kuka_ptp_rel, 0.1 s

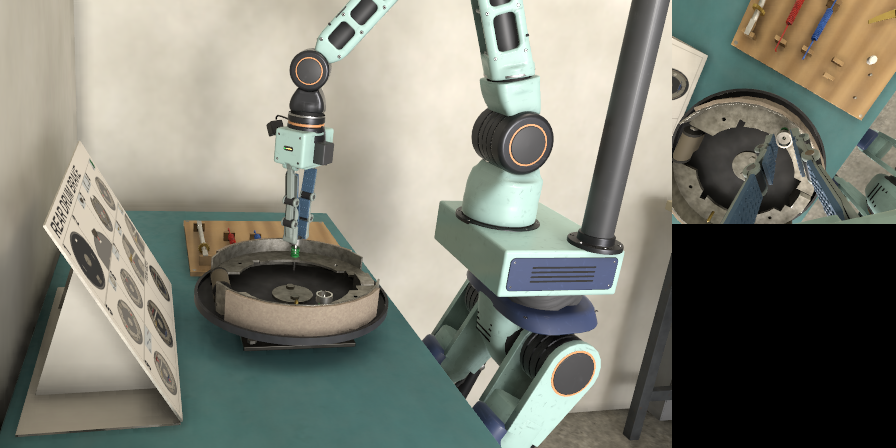R joints -3 14 -16 129 6 37 -152, 381 -71 120, 1 0 -100, -71 -70 -1, 23. Torso joints 369. Base. Camera 631 1041 514, -26 -91 -32, -96 25 9

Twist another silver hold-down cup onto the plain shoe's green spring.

PTP_REL {A1 0.01, A2 0.23, A3 0.08, A4 0.03, A5 0.10, A6 -0.25, A7 -0.01}
GRIP(9.7)
